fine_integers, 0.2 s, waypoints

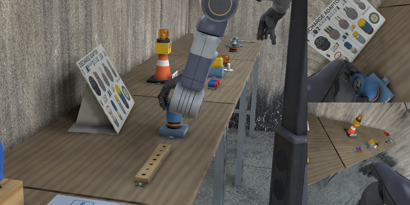R 494 -164 1190, 0 0 -100, 100 0 0, 96, tips 15 -12 123, 21 106 124, 4 106 125, -13 107 122, -28 104 102. L 421 222 964, 0 0 -100, -66 -75 0, 52, tips 16 -16 124, 21 -83 125, 4 -83 125, -12 -77 122, -28 -79 109. Base. Camera -1304 766 1494, 93 -25 -27, -25 -97 1
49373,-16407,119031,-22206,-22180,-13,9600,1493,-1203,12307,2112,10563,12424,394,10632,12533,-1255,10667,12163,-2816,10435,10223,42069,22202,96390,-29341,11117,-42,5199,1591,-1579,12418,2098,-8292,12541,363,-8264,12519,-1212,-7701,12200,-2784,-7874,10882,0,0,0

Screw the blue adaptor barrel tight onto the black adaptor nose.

49438,-16347,119054,-22218,-22189,-5,9600,1492,-1200,12307,2112,10562,12425,393,10631,12533,-1256,10666,12164,-2816,10434,10224,42018,22360,96290,-27001,15955,-28,3705,1589,-3283,12139,2098,-7364,12494,392,-7702,12453,-1214,-7685,12197,-2772,-7946,10883,1,-17,0
